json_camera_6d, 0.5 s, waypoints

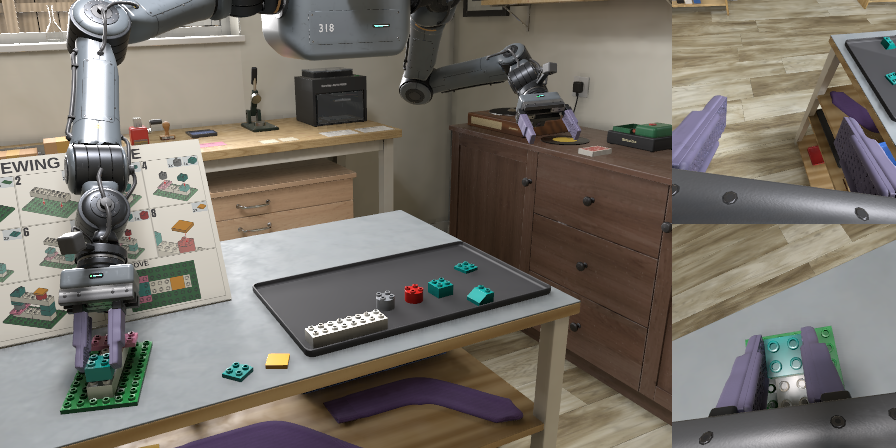R -310 177 801, 14 90 -41, -99 8 -15, 31. L 497 -205 1401, 11 76 -64, -99 10 -5, 94. Base. Camera 471, -3 -95 -32
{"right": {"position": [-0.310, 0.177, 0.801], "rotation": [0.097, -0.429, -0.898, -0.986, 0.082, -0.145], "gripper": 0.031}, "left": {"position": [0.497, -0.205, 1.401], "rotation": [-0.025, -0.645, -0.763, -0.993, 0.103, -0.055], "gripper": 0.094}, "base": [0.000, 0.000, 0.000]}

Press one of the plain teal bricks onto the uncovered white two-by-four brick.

{"right": {"position": [-0.311, 0.179, 0.801], "rotation": [0.096, -0.429, -0.898, -0.986, 0.082, -0.145], "gripper": 0.000}, "left": {"position": [0.497, -0.205, 1.401], "rotation": [-0.025, -0.646, -0.763, -0.993, 0.103, -0.055], "gripper": 0.094}, "base": [0.000, 0.000, 0.000]}
